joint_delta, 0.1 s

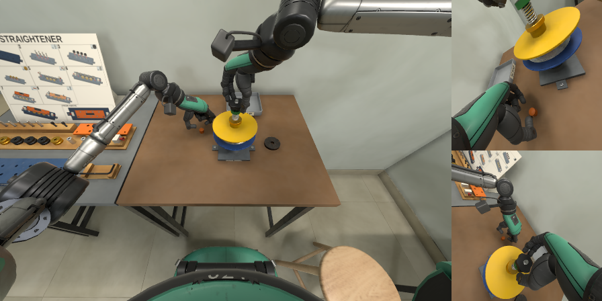R joints 119 42 -100 115 78 -61 50, 487 -27 1018, 0 0 -100, 87 50 0, 43, tips 14 17 125, 24 75 125, 6 74 125, -10 43 56, -22 41 51. L joints 54 29 -40 84 69 -75 -35, 569 96 847, 0 1 -100, -39 92 1, 17, tips 17 -24 106, 17 -70 108, 6 -44 74, -10 -40 67, -21 -39 59. Torso joints 227. Base. Head 0 45. Camera 142 0 1268, 60 0 -80, 0 -100 0

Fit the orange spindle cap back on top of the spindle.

R500500500499500500499520t501490500i500512500m500512500r500497504l500499503 L500500500501500500500501t500500500i500500500m500500500r500500500l500500500 B500500500 E500500
